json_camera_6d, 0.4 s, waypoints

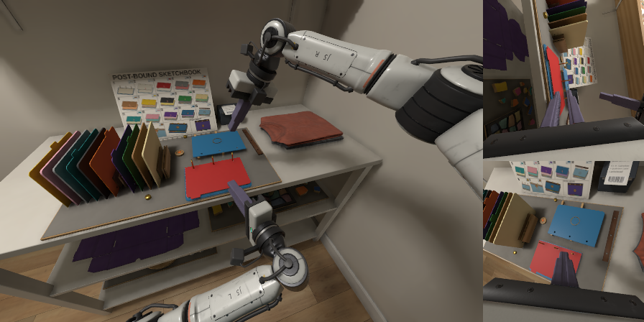R -29 -113 526, -41 56 72, 85 -6 53, 0. L -27 82 497, -47 -47 74, -4 -83 -55, 16. Base. Camera 438, 0 -75 -66
{"right": {"position": [-0.029, -0.113, 0.526], "rotation": [-0.338, -0.826, 0.452, 0.845, -0.055, 0.531], "gripper": 0.000}, "left": {"position": [-0.027, 0.082, 0.497], "rotation": [-0.882, 0.290, -0.372, -0.040, -0.831, -0.554], "gripper": 0.016}, "base": [0.000, 0.000, 0.000]}

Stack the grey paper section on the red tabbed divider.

{"right": {"position": [-0.028, -0.113, 0.525], "rotation": [-0.335, -0.829, 0.449, 0.846, -0.055, 0.530], "gripper": 0.000}, "left": {"position": [-0.042, 0.067, 0.484], "rotation": [-0.954, 0.094, -0.285, 0.095, -0.806, -0.584], "gripper": 0.016}, "base": [0.000, 0.000, 0.000]}
